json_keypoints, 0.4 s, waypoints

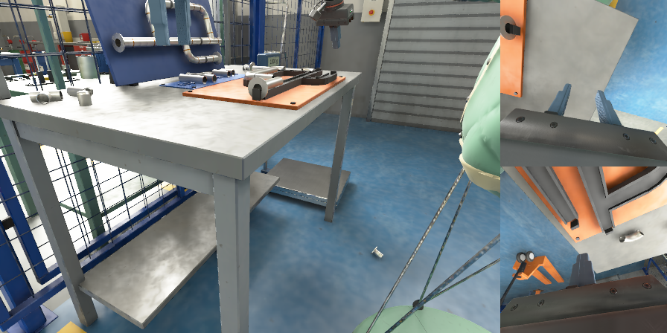R 584 -435 921, -3 -44 -90, 100 -7 0, 0. L 583 254 941, 0 0 -100, -26 97 0, 46. Camera 182 568 943, 55 -72 -43, -79 -61 1
{"right": {"points": [588.1, -382.4, 1028.1, 574.4, -434.8, 920.6, 594.3, -436.1, 920.5]}, "left": {"points": [582.9, 254.0, 1061.0, 574.0, 286.0, 941.0, 591.3, 221.8, 941.0]}}

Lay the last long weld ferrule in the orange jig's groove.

{"right": {"points": [535.1, -428.5, 1040.1, 503.6, -469.6, 928.0, 562.0, -473.5, 928.2]}, "left": {"points": [582.8, 253.7, 1061.0, 573.9, 285.7, 941.0, 591.3, 221.6, 941.0]}}
